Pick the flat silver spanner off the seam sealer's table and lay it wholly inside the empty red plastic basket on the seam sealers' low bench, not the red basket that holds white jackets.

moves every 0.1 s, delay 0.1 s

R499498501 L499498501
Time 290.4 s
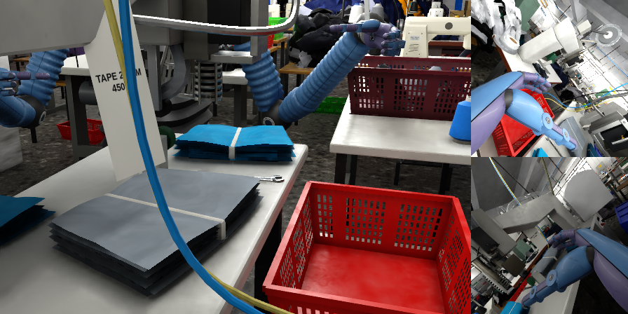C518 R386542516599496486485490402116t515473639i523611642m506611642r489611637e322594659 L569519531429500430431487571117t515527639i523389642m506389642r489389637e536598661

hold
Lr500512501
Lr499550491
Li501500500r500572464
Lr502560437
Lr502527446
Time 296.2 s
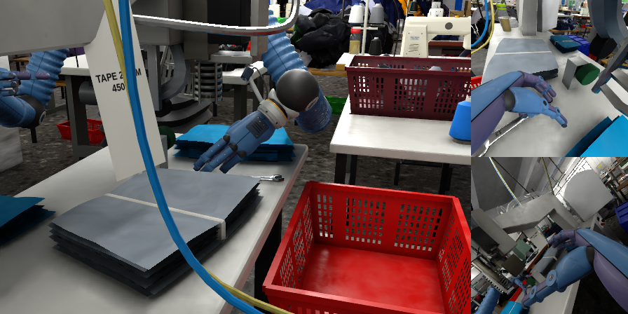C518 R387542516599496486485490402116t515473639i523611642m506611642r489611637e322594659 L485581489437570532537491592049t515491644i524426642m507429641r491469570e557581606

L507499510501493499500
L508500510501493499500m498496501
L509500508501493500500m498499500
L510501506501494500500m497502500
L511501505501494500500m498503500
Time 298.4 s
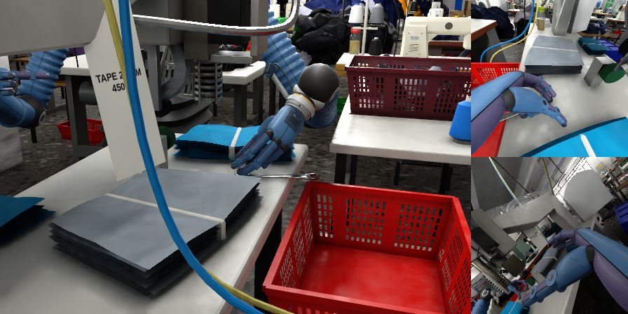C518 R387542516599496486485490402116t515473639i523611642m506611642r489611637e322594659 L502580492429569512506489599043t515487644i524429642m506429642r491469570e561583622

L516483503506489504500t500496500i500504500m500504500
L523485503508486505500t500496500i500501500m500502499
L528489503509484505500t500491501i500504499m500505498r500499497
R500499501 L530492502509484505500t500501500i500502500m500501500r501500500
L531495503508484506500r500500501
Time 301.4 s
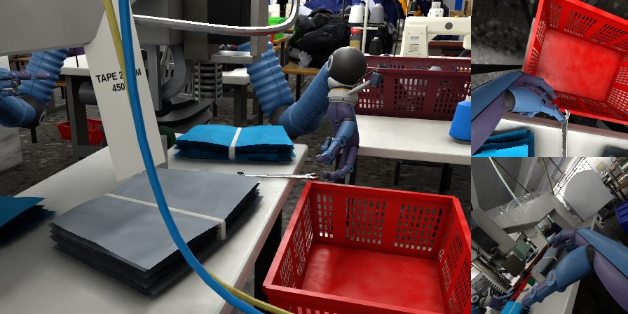C518 R387542516599496486485490402116t515473639i523611642m506611642r489611637e322594659 L546584491448551432456415470035t515484644i524434642m506434642r491469571e538596625

L493504499508486505500e485503487
L493503498507487504500e487502488
L493501498505490503500
L494500498503494502500
hold
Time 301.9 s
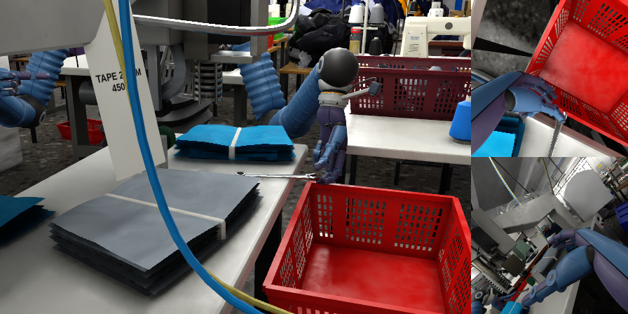C518 R387542516599496486485490402116t515473639i523611642m506611642r489611637e322594659 L544586489459556428469417454035t515484644i524434642m506434642r491469571e531597619

hold
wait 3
L499497502
L499496502
hold
hold
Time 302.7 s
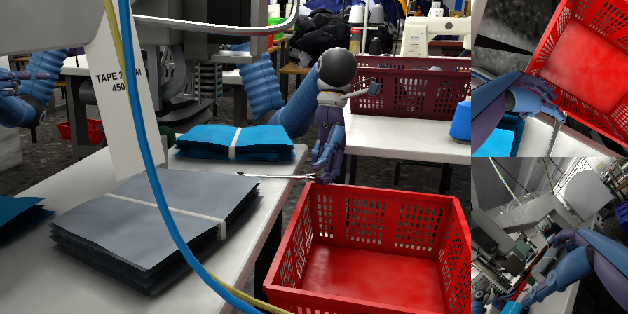C518 R387542516599496486485490402116t515473639i523611642m506611642r489611637e322594659 L543586489459556428469417453035t515484644i524434642m506434642r491469571e531597619

hold
L495498498
L491499496
L489499494
L489498494
L489498494
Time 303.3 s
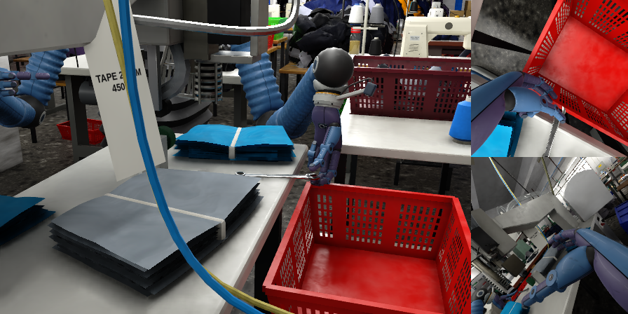C518 R387542516599496486485490402116t515473639i523611642m506611642r489611637e322594659 L540586487459556428469417453035t515484644i524434642m506434642r491469571e529597617

L489498494
L490498494
L491498495
L494498497
L497498500
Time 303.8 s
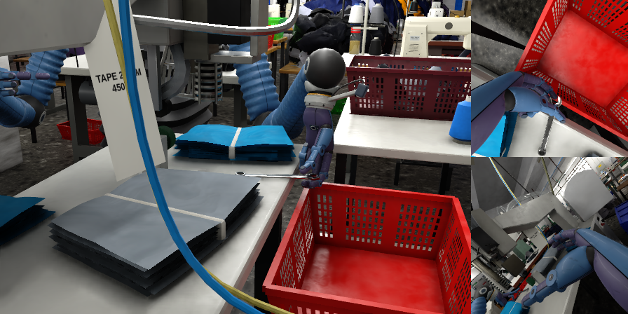C518 R387542516599496486485490402116t515473639i523611642m506611642r489611637e322594659 L535586484459556428469417453035t515484644i524434642m506434642r491469571e527597614

L499498501
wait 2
Lt500497500i500503500m500503500
Lt500495500i500504500m500505500
Li500504500
Lt500495500i500504500m500505500
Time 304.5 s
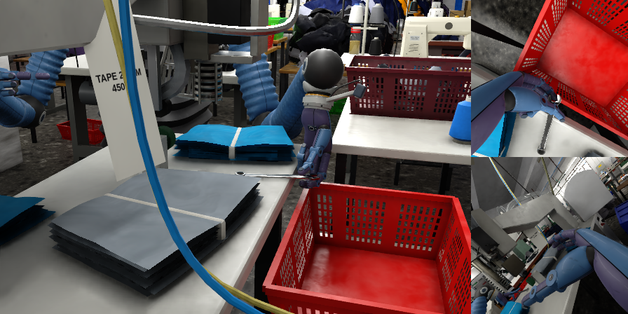C518 R387542516599496486485490402116t515473639i523611642m506611642r489611637e322594659 L535586484459556428469417453027t515479644i524438642m506438642r491469571e527597614

Lt500495500i500504500m500505500
Lt500495500i500504500m500505500
Lt500495500i500504500m500505500
Lt500496499i500504500m500505500
Lt500496499i500504500m500505500
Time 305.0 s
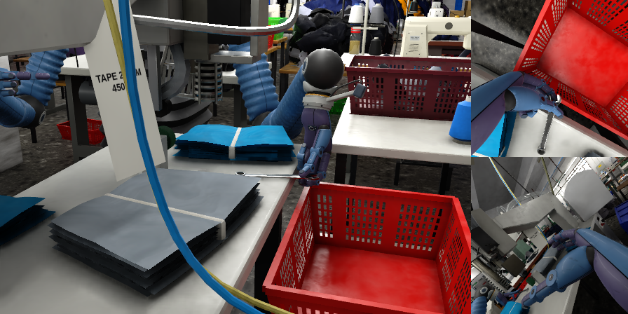C518 R387542516599496486485490402116t515473639i523611642m506611642r489611637e322594659 L535586484459556428469417453012t515472644i524444642m506446642r491469571e527597614

Lt500495499i500504500m500505500
Lt499495499i500505500m500505500
Lt499500500i500502500m500500499
Lt500493499i499503498m500504497r500500499
Lt501484499i498507497m500508496r500500496
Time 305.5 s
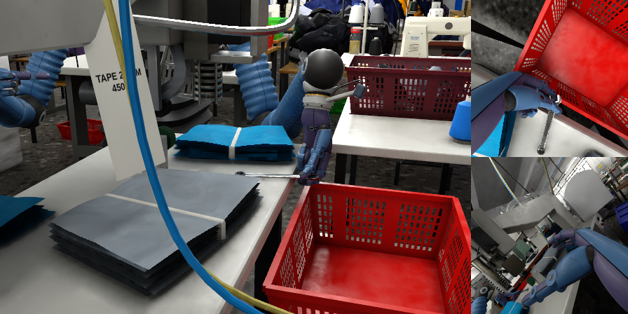C518 R387542516599496486485490402116t515473639i523611642m506611642r489611637e322594659 L535586484459556428469417453004t515467644i524447642m506449642r491469570e527597614

Lt502477498i498510496m500510495
Li498510496r500500496
Lt501478497i497512495m499511495r500499496
Lt501479496i497512495
Lr500499497
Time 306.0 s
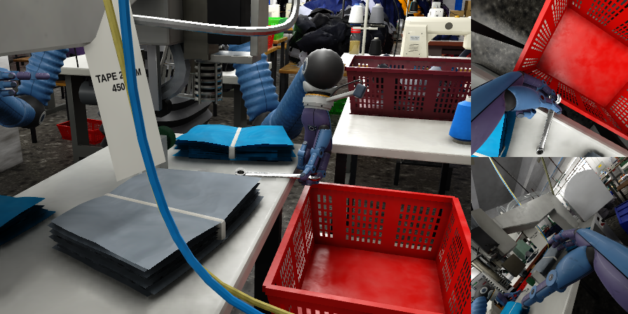C518 R387542516599496486485490402116t515473639i523611642m506611642r489611637e322594659 L535586484459556428469417453001t515465644i523447642m506451642r491468564e527597614

Lr500499497
hold
L499497501i498511495r500499497
L499492501
L499487501r500499498
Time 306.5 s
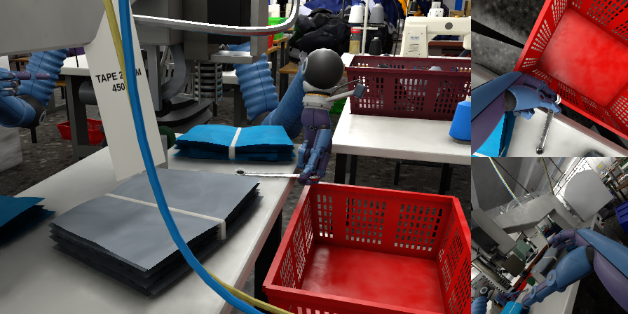C518 R387542516599496486485490402116t515473639i523611642m506611642r489611637e322594659 L535585484459556428469417453001t515465644i524448642m506450642r491466559e527597614

L500484501e506497493
L500483501r500498499
L500483501
L499484501
L499490501
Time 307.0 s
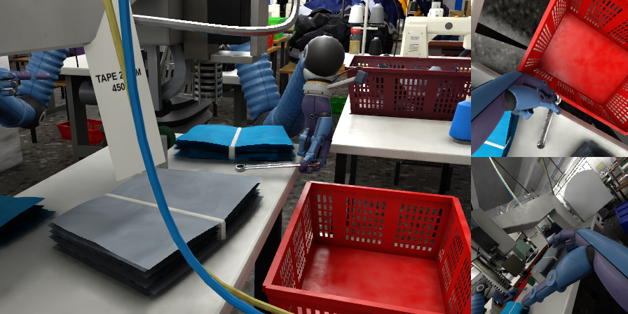C518 R387542516599496486485490402116t515473639i523611642m506611642r489611637e322594659 L535578484459556428469417453001t515465644i524448642m506450643r491464558e528596610

L500495501
hold
hold
Lt504479497i498510496m499512493
L503495498500502500500
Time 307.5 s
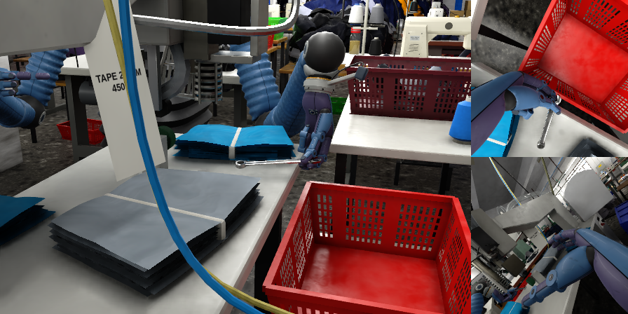C518 R387542516599496486485490402116t515473639i523611642m506611642r489611637e322594659 L535577484459556428469417453001t515465644i524448642m506450643r491464558e528596610

L509490491500505499500
L518485482500509498500
L526481473500514497500
L533481466501516496500e541468466
L535482461503516497500e542461461
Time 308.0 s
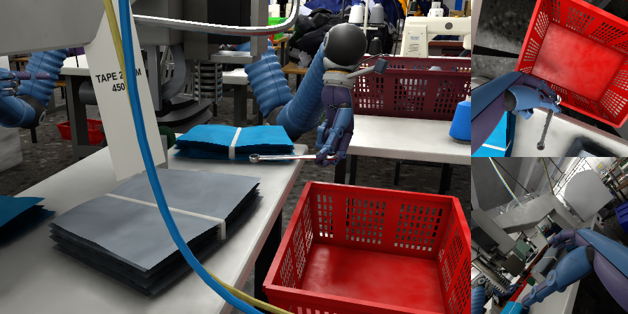C518 R387542516599496486485490402116t515473639i523611642m506611642r489611637e322594659 L545571473448559438457419460001t515465644i524448642m505450643r491464558e541586598

L536488459506516497500
L534497459508516497500e543451460
L534507465510514496500e553444471
R499498502 L536517474511513494500e557440481
R499497502 L535523484511512492500e550442486
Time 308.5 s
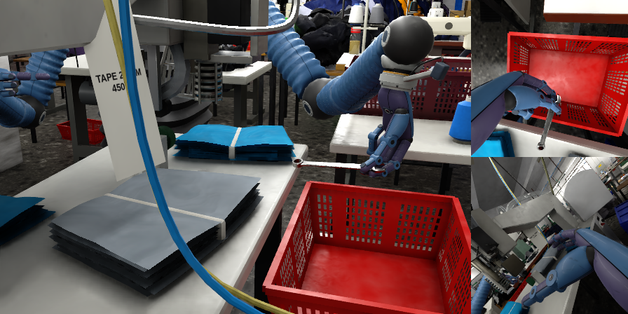C518 R387542516599496486485490402116t515473639i523611642m506611642r489611637e322594659 L562574454439570464441429462001t515465644i524448642m505450642r491464558e566559580

L530527493511510491500e534453487
L523526500512509491500e515468485
L516524503513509491500
L511522505514508490500
L508520506514508490500
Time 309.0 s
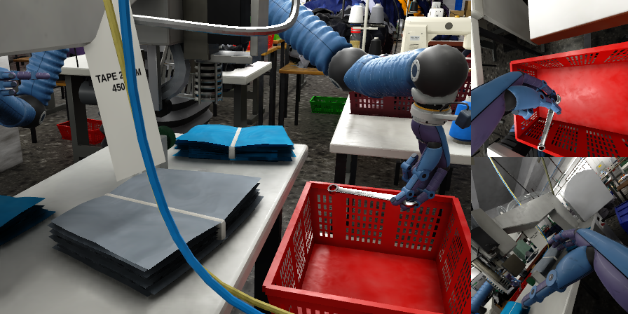C518 R387542516599496486485490402116t515473639i523611642m506611642r489611637e322594659 L575589454447584492424449459001t515465644i524448642m505450643r491464558e574543572

L507521508514507490500
L505525508514506490500
L504531508514505489500
L503536509514505489500
L501542509513504488500
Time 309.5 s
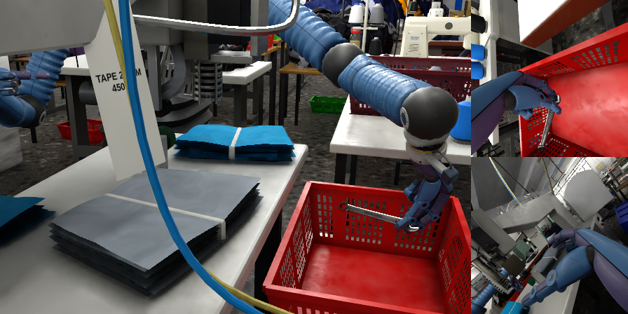C518 R387542516599496486485490402116t515473639i523611642m506611642r489611637e322594659 L579605460464591520413474458001t515465644i524448642m505450642r491464558e567541563

L500546509513502487500
L499545508512501488500
L499539507510501490500
L499530506507501492500
L499521505504500494500
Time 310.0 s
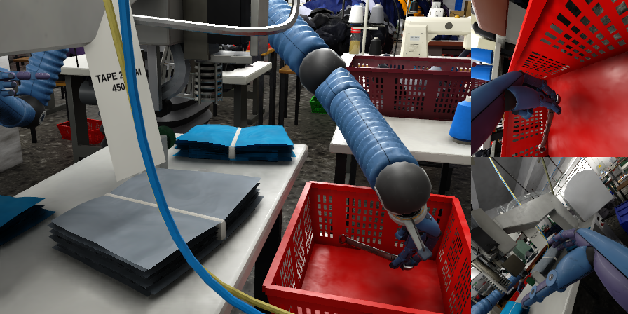C518 R387542516599496486485490402116t515473639i523611642m506611642r489611637e322594659 L580627464482590539409499458001t515465644i524448642m505450642r491464558e550543552

L499515504503500495500
L499512503502500496500
L498508503502500497500
hold
L499498502
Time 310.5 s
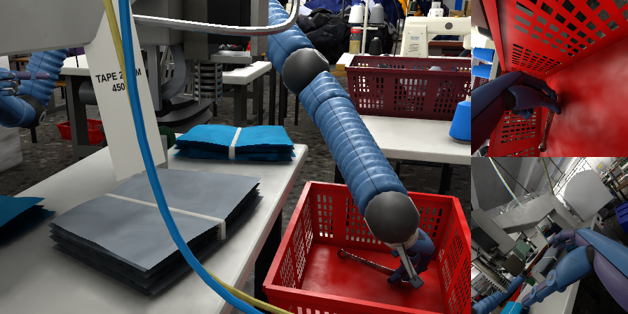C518 R386542516599496486485490402116t515473639i523611642m506611642r489611637e322594659 L580634465487590543409507458001t516465644i524448642m505450642r491464558e541542546

hold
hold
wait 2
L499496503
hold
L499496503
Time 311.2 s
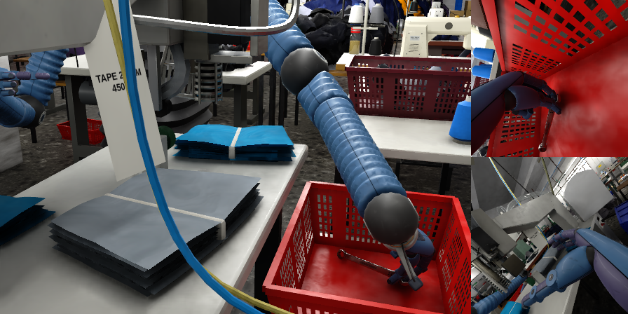C518 R387542516599496486485490402116t515473639i523611642m506611642r489611637e322594659 L580634465487590542409507458001t516465644i524448642m505450642r491464558e541542546

hold
hold
Lt502484498i498508496m500509495
Lt501495500i499503499m500503499
Lt500501500i500499500m500499500
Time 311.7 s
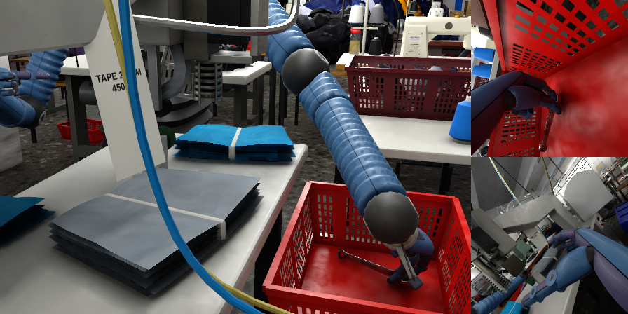C518 R387542516599496486485490402116t515473639i523611642m506611642r489611637e322594659 L580634465487590542409507458002t515465644i524448642m506450643r491464558e541542547

hold
Li500499500m500499499
Lt500501500
Lt500503501i500497500m500497500
Lt500508501i500493500m500493500r500502503
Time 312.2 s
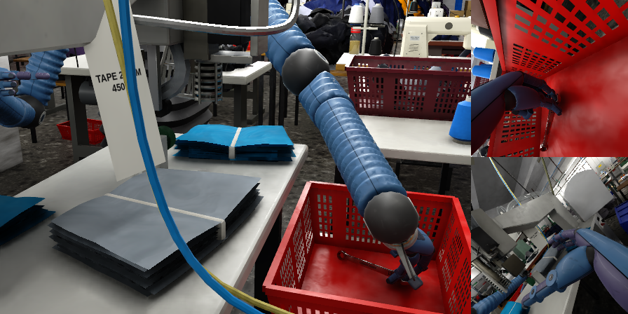C518 R387542516599496486485490402116t515473639i523611642m506611642r489611637e322594659 L580634465487590542409507458007t515468644i524445642m506448642r491464558e541542546

Lt500511501i500491500m500490500r500503507
Lt499510500i500492500m500492500r500504508
L499497503i500497500r500502508
Lm501498500
Li500502500r500500503
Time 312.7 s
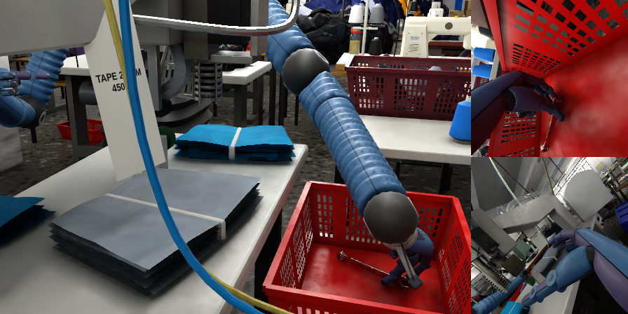C518 R387542516599496486485490402116t515473639i523611642m506611642r489611637e322594659 L580634465487590542409507458029t515480645i524436642m506437643r491468569e542542547

Li500501500r500500502
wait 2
L500493501499500500500t500503500i500497500m500497500
L502489501497500501500t500507500i500493500m500493500
L503491502495501502500t500508500i500492500m500493500
L502498503493502503500
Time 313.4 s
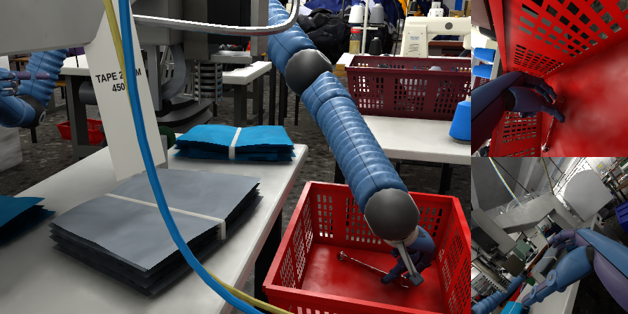C518 R387542516599496486485490402116t515473639i523611642m506611642r489611637e322594659 L581632465486591540409505458038t515485645i524432642m507432643r491468570e547544551

L500507503489503504500
L499515503486504506500e524514528
L498521503484505507500e524514530
L495524504484505507500
L491512507488504507500i502497503
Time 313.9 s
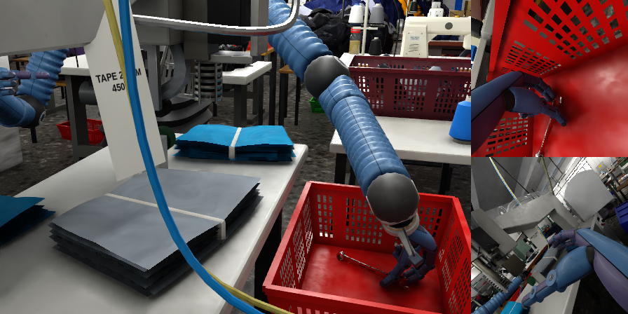C518 R386541516599496486485489402116t515473639i523611642m506611642r489611637e322594659 L582635465482596520407490465044t514489645i521432638m507429642r491468571e562549567

L487495509494503506500i504496505m500498501
R501499498 L487474510501501504500i503495505
L491454510506498501500i502495504
R498496504 L494440509508497498500i500499501
R497497504 L495439508509497497500i499501499e509478489
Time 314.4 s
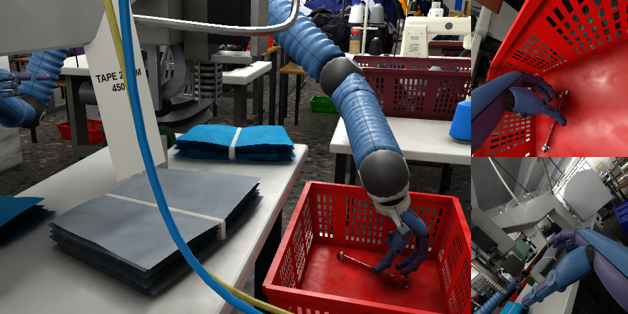C518 R387542515599496486485490402116t515473639i523611642m506611642r489611637e322594659 L577624468479596518407486467047t514489645i525426644m506428642r491468571e571547573

L495450506509497497500i499502498e513465482
L497460504508498498500e519449479
R500499500 L499465504508498498500e520440480
L500466505507498498500e515443480
L500469505506498498500e509451482
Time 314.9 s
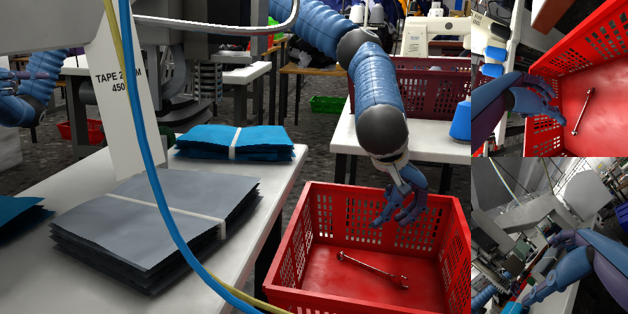C518 R386542516599496486485490402116t515473639i523611642m506611642r489611637e322594659 L576602471484594531408497462046t514489645i524429642m506428642r491468571e581523566

R499498502 L499470504506498499500e504456483
L499472504506498499500e501459483
L499472504505498498500e499460483
L499472503505498498500e496462483
L499475503504498498500e495467486
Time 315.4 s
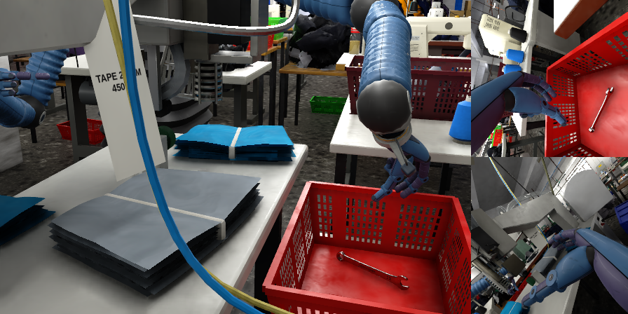C518 R386542516599496486485490402116t515473639i523611642m506611642r489611637e321594659 L576588474486591539409504459046t514489645i524428642m506428642r491468571e583500558

L500486503503499499500e495483491
hold
hold
R500498501 L499498501
hold
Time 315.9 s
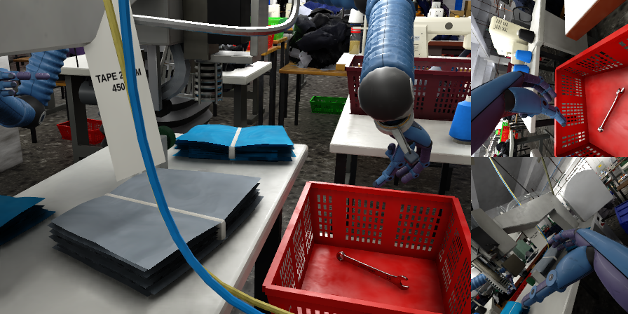C518 R387542516599496486485490402116t515473639i523611642m506611642r489611637e321594659 L576584474487590542410506458046t514489645i524428642m506428642r491468571e583495557

hold
hold
L499498500
hold
hold
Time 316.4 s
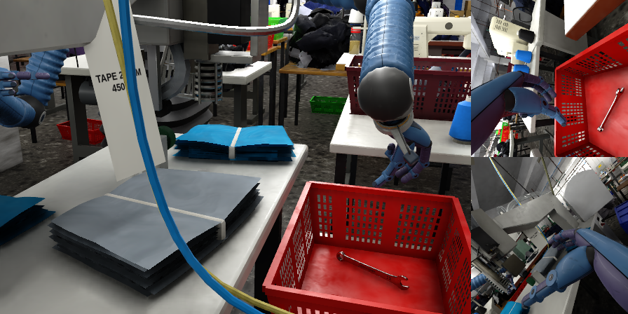C518 R387542516599496486485490402116t515473639i523611642m506611642r489611637e322594659 L575584474487590542410506458046t514489645i524428642m506428642r491468571e583495557

hold
L502508498
L504519495
L505533491
L507540488
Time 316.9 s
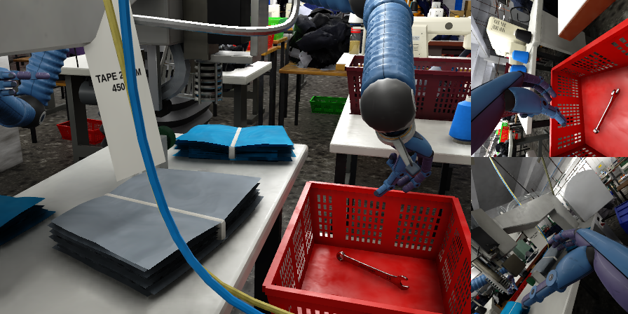C518 R387542516599496486485490402116t515473639i523611642m506611642r489611637e322594659 L577592472487590542410506458046t514489645i524428642m506428642r491468571e578500553

L507546487
R499498501 L507548488e462530477
L506549490e458532478
L504547492
L501540495
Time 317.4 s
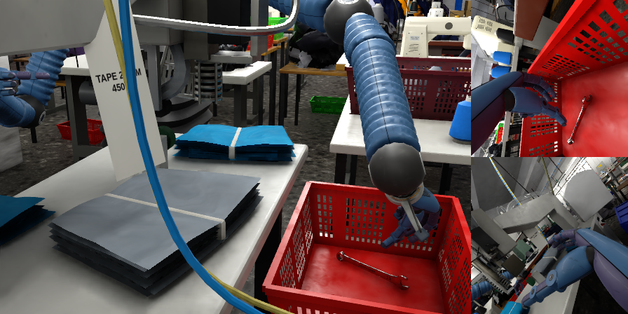C518 R387542516599496486485490402116t515473639i523611642m506611642r489611637e321594659 L581618465486589543410506458046t514489645i524428642m506428642r491468571e560515544

L498532498
L495523497
L492515495
L490508493
L488504492
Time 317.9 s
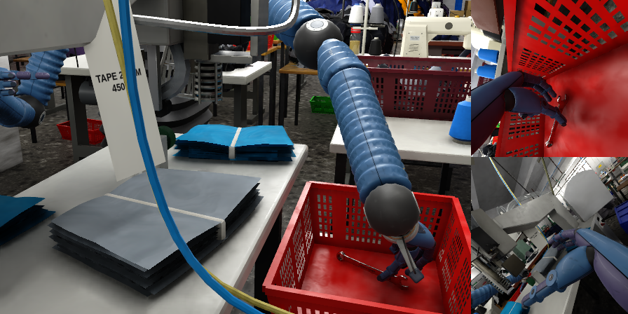C518 R386542516599496486485490402116t515473639i523611642m506611642r489611637e321594659 L578630462486589542410506458046t514489645i524428642m506428642r491468571e543526539

L487499491
L486494493e450513487
L487488495e469505491
L490483496e496495496
L493477497e528482502
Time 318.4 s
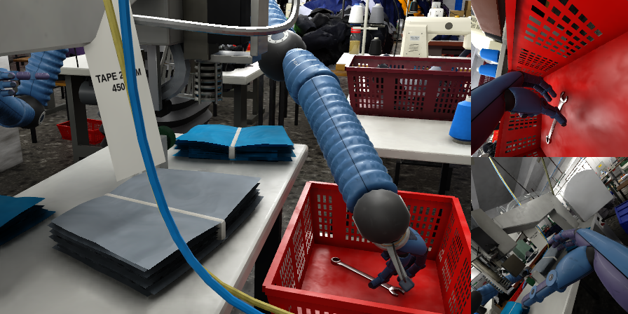C518 R386542516599496486485490402116t515473639i523611642m506611642r489611637e322594659 L572629457487590542410507458046t514489645i524428642m506428642r491468571e526529533

L495469500e549471505
L497460505e555465509
L496452508e550464511
L496446510e545465513
L494444511e538468513
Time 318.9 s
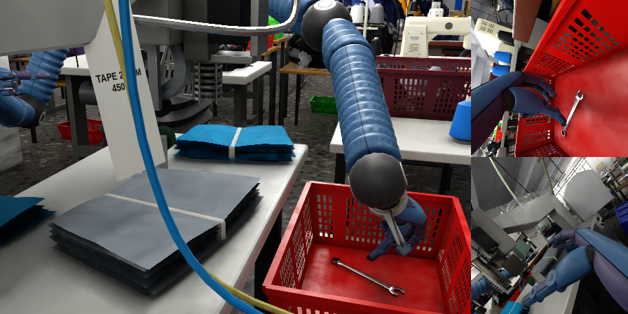C518 R386542516599496486485490402116t515473639i523611642m506611642r489611637e321594659 L570609458488590542409507458046t514489645i524428642m506428642r491468571e556510539

L494446512e531472512
L494449512
L495457510
L496469508
L498482505
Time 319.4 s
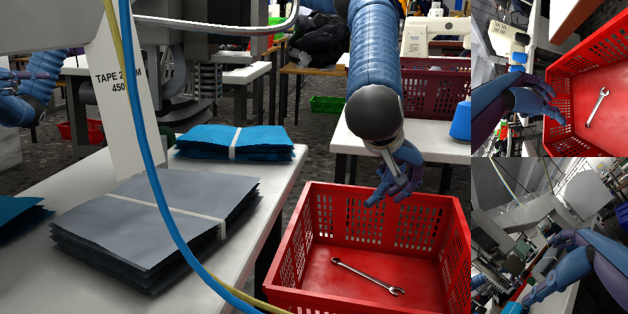C518 R387542516599496486485490402116t515473639i523611642m506611642r489611637e322594659 L568586462487590542410507458046t514489645i524428642m506428642r491468571e570498546

L498492503
hold
hold
hold
hold
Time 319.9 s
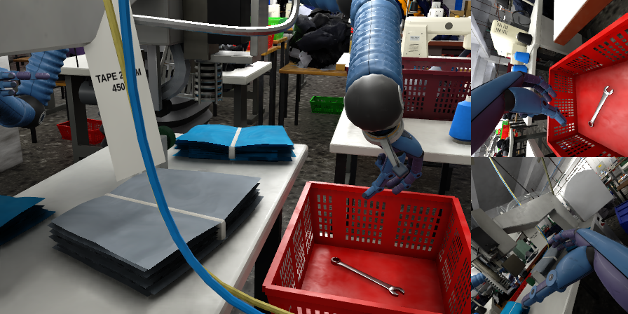C518 R387542516599496486485490402116t515473639i523611642m506611642r489611637e321594659 L568585463487590542410507458046t514489645i524428642m506428642r491468571e571497547

L500497501
hold
hold
hold
hold
